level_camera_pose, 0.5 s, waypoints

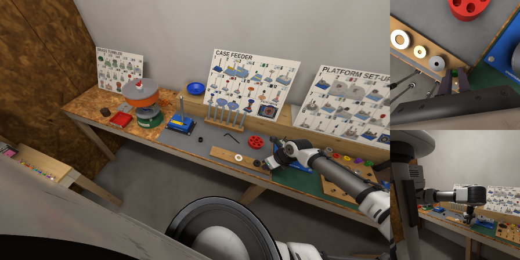R 349 645 309, -7 98 17, 92 0 40, 15. Base. Camera 675, 0 77 64, 100 0 0
R587661327493598517592500540015 B500500500

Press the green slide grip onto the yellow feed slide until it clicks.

R586651323493598517592500540009
